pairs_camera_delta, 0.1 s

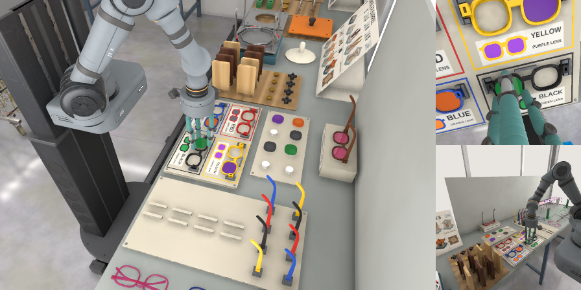R -58 -15 1050, 1 70 72, 23 70 -68, 45. Camera 768, 0 -70 -72

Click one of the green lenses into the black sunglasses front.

position x=+0 y=+1 z=+1 grip=+15
